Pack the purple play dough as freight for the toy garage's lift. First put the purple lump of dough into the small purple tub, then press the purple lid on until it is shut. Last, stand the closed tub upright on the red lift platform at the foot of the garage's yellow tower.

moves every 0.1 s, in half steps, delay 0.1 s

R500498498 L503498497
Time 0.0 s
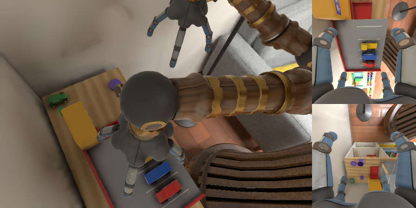C563 R539638385500600500475500403195t500390679i609500679m500609679r391500679e630600346 L506635284500600500525500597195t500610679i610500679m500390679r390500679e610569294

R489494493t500506500i494500500m500494500r506500500 L503492497
R473490485498500501500t500512500i489500500m500489500r511500500 L507480498499502504500
R450484478497500505500t500511500i489500500m500489500r511500500 L509466496499504506500
R429476471494500507500t500509500i489500500m500489500r511500500 L514456495497504505500
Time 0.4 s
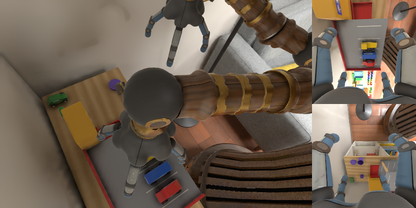C563 R532636383499600498475498403178t500401679i599500679m500599679r401500679e626599348 L507631284498600499527501596195t500610679i610500679m500390679r390500679e612570294

R416474463494500507500t500506500i489500500m500489500r511500500 L515446496496504507500
R410472462494500507500t500505500i489500500m500489500r511500500 L515438496496504509500
R410470462494500509500t500505500i489500500m500489500r511500500 L518432494496504509500
R410470462492500508500t500507500i489500500m500489500r511500500 L520430494496506507500
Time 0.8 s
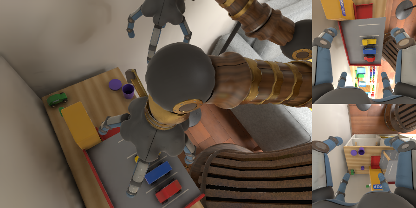C563 R512631375494600494475492403159t500408679i587500679m500587679r413500679e612593351 L510618283491600496529506595195t500610679i610500679m500390679r390500679e618569295

R410472462492500508500t500508500i489500500m500489500r511500500 L520430494496506509500e519476523
R408470461494500509500t500508500i489500500m500489500r511500500 L520432494494506509500e522460536
R408470461494500509500t500508500i489500500m500489500r511500500 L519430496494506509500e523452541
R408472463493500511500t500509500i489500500m500489500r511500500 L518430494494504509500e521450540
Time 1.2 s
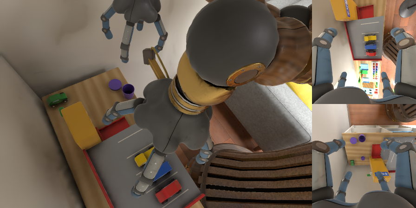C563 R495626368490599489475487404139t500417679i575500679m500575679r425500679e601587353 L513604283485599494533511594195t500610679i610500679m500390679r390500679e623565299

R408472463493500511500t500509500i488500500m500488500r512500500 L520432494494504509500e518464527
R410470462494500509500t500509500i488500500m500488500r512500500 L520432493494506509500
R410470462494500509500t500509500i488500500m500488500r512500500 L518434494496506509500
R408470461493500511500t500511500i487500500m500487500r513500500 L516438494496504507500e514462526
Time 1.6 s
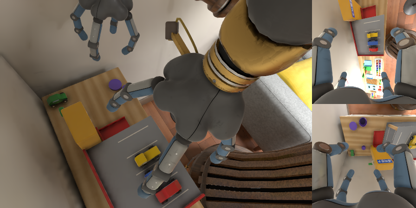C563 R471619359485597483477480405111t500429679i560500679m500560679r440500679e583574353 L517587282476597491536517592195t500610679i610500679m500390679r390500679e630558305

R416472465493500511500t500512500i487500500m500487500r513500500 L514446495496504507500e517450533
R427476470494500509500t500512500i487500500m500487500r513500500 L513456497497502505500
R442480476496502507500t500513500i494500500m500494500r506500500 L511466497497502503500
R457484481497502505500t500513500i494500500m500494500r506500500 L509474496497502503500
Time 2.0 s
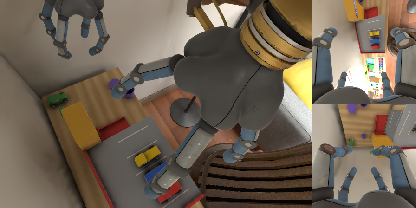C563 R454614352480596479477474406082t500444679i546500679m500546679r454500679e571562352 L519577281472595490538521590195t500610679i610500679m500390679r390500679e633551309

R474490488t500513500i496500500m500496500r504500500 L507484496
R491494494t500503499i493500498m500492498r508500498
Rt500510496i482500494m500482494r518500494
Rt500503499i497500499m500497499r503500499 L500498498
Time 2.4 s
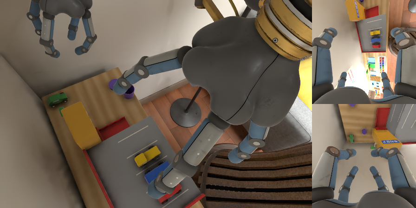C563 R451613351479595478477473406063t500455678i538500677m500538677r462500677e569559351 L520575281471595489538522590195t500610679i610500679m500390679r390500679e634551309

Rt500509498i492500497m500492497r508500497
Rt500498502i509500503m500509503r491500503
Rt500499501 L503498495
R503496495t500497502 L504498493
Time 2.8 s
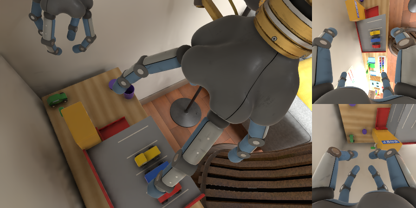C563 R451613351479595478477473406059t500459678i538500678m500538678r462500678e569560351 L520575281471595489538522590195t500610679i610500679m500390679r390500679e634551309

hold
hold
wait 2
R503502497 L503504497
R503508497e496506499 L503510497e496510501
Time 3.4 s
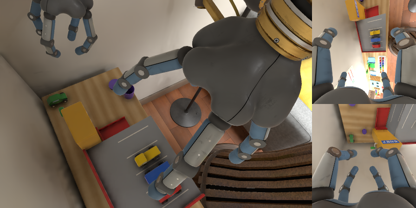C563 R451613351479595478477473406063t500458679i541500679m500541679r459500679e569560351 L520575281471595489538522590195t500610679i610500679m500390679r390500679e634551309

R503518497e494516499 L501518496e493520502
R503526497e494522501 L501526496e493528502
R500530498e493528502 L500534498e494534501
R500538498e496534501 L502540499e496540501
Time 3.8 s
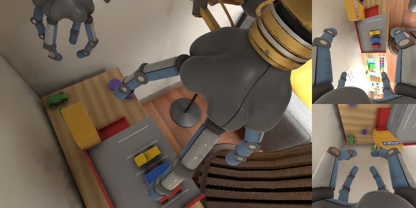C563 R451619351479595478478473406063t500458679i541500679m500541679r459500679e569566351 L520580281471595489538522590195t500610679i610500679m500390679r390500679e634557309

R503544497e496538501 L503546497e496544499
R503550497e496538501 L503552497e497548497
R503550497e496538501 L501552496e497548497
R503544497e496536501 L501544496e494542501
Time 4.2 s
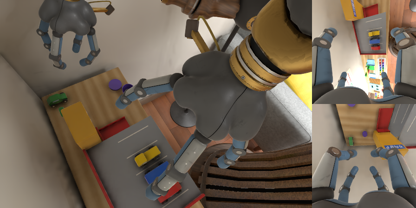C563 R451629351479595478477473406063t500458679i541500679m500541679r459500679e569576351 L520592281471595489538522590195t500610679i610500679m500390679r390500679e634568309

R502538499e496534501 L503538497e494540501
R502538499e494534501 L503538497e494540501
R502538499e494534501 L502540499e494540501
R501540496e494534501 L500542498e494540501
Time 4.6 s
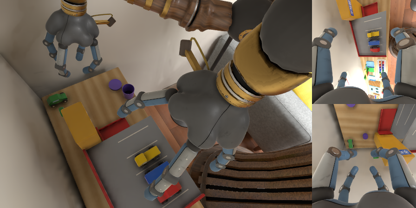C563 R451639351479595478478473406063t500458679i541500679m500541679r459500679e569585351 L520601281471595489538522590195t500610679i610500679m500390679r390500679e634577309

R501538496e494534501 L501540496e494540501
R503538497e496536501 L501540496e494540501
R502538499e496536501 L503538497e496540501
R502540499e496536501 L502540499e496542501
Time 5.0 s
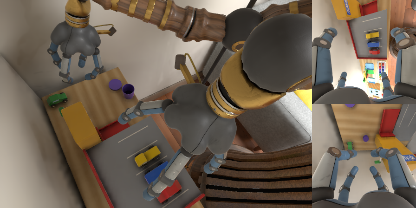C563 R451648351479595478477473406063t500458679i541500679m500541679r459500679e569595351 L520610281471595489538522590195t500610679i610500679m500390679r390500679e634586309

R500538498e494536501 L502540499e494540501
R503540497e496536501 L501542496e494542501
R503538497e496534501 L501540496e494540501
R502540499e496534501 L501540496e496540501
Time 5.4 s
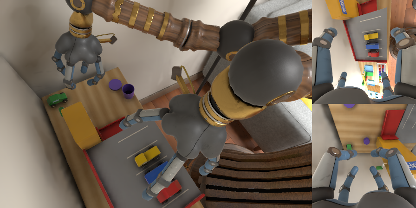C563 R451657351479595478477473406063t500458679i541500679m500541679r459500679e569604351 L520620281471595489538522590195t500610679i610500679m500390679r390500679e634595309

R500538498e494534501 L502538499e496540501
R503538497e496536501 L502540499e496542501
R503538497e496536499 L502542499e496542501
R502540499e496536499 L501542496e496542501
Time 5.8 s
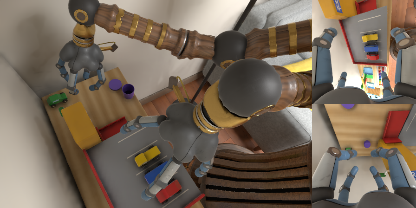C563 R451665351479595478478473406063t500458679i541500679m500541679r459500679e569611351 L520627281471595489538522590195t500610679i610500679m500390679r390500679e634602309

R500540498e496534501 L501540496e494540501
R500538498e496534501 L501538496e494540501
R502538499e496536501 L502540499e496540501
R503540497e496536501 L502540499e496542501
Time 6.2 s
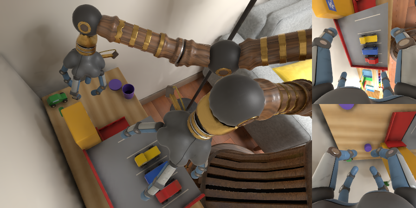C563 R451676351478595478477473406063t500458679i541500679m500541679r459500679e569622351 L520638281471595489538522590195t500610679i610500679m500390679r390500679e634614309

R503540497e496536501 L502540499e496542501
R500538498e496536501 L501540496e496542501
R500540498e496536501 L501542496e496542501
R502538499e496536501 L500540498e496540501
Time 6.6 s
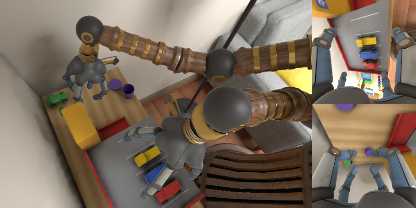C563 R451685351478595478477473406063t500458679i541500679m500541679r459500679e569631351 L520647281471595489538522590195t500610679i610500679m500390679r390500679e634623309

R502532499e496536501 L500534498e493536502
R502526499e496532501 L503526497e493532504
R500518498e496520501 L503518497e493524502
R500508498e496506501 L500510498e496512501
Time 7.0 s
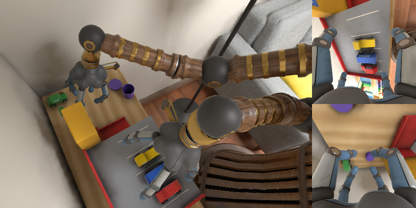C563 R451692351478595478477473406063t500458679i541500679m500541679r459500679e569639351 L520654281471595489538522590195t500610679i610500679m500390679r390500679e634630310

hold
R503500497
hold
hold
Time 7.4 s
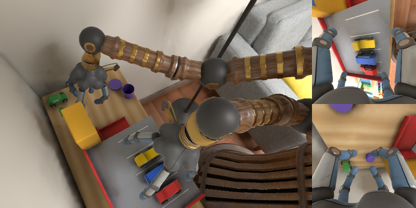C563 R451693351479595478477473406063t500458679i541500679m500541679r459500679e569639351 L520655281471595489538522590195t500610679i610500679m500390679r390500679e634630310

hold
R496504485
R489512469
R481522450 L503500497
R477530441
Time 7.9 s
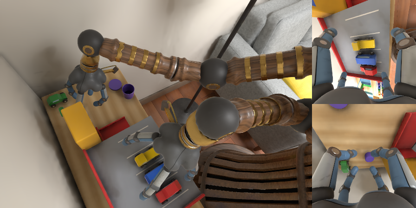C563 R449695346479595478477473406063t500458679i541500679m500541679r459500679e567638348 L520655281471595489538522590195t500610679i610500679m500390679r390500679e634630310

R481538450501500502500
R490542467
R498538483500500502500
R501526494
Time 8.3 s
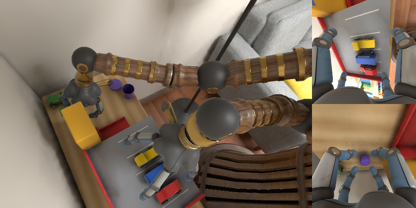C563 R445704337478595478478474406063t500458679i541500679m500541679r459500679e565636344 L520655281471595489538522590195t500610679i610500679m500390679r390500679e634630310

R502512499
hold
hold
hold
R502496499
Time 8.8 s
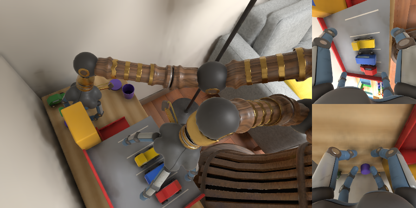C563 R445706337478595478478473406063t500458679i541500679m500541679r459500679e565636344 L520655281471595489538522590195t500610679i610500679m500390679r390500679e634630310

R502494499
R502492499
R502480499
R500466498
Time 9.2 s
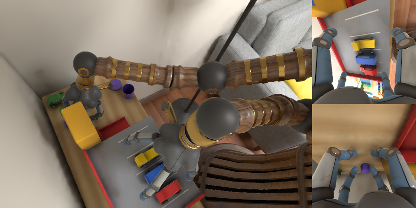C563 R445705337478595478478473406063t500458679i541500679m500541679r459500679e565636344 L520655281471595489538522590195t500610679i610500679m500390679r390500679e634630310

R500454498
R503450497
R503456497
R500466498
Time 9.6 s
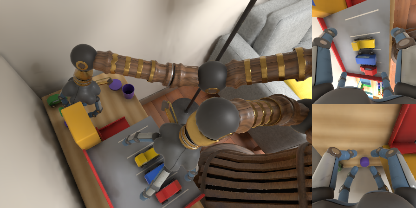C563 R445695337478595478478473406063t500458679i541500679m500541679r459500679e565636345 L520655281471595489538522590195t500610679i610500679m500390679r390500679e634630310

R500480498
hold
R502500499
hold
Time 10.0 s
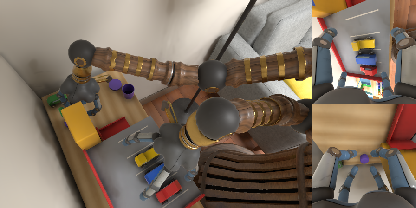C563 R445693337478595478478473406063t500458679i541500679m500541679r459500679e565635345 L520655281471595489538522590195t500610679i610500679m500390679r390500679e634630310

hold
hold
R500496500499494504500
R499496504496490507500
R496496507495484511500
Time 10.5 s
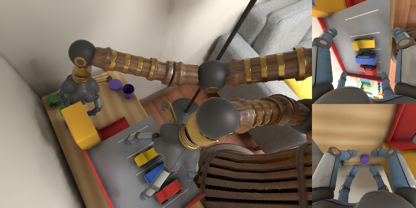C563 R445693337477594477481472406063t500458679i541500679m500541679r459500679e565636346 L520655281471595489538522590195t500610679i610500679m500390679r390500679e634630310

R493498511494480515500
R493496513493478519500
R493496511491476519500
R493494511492478517500
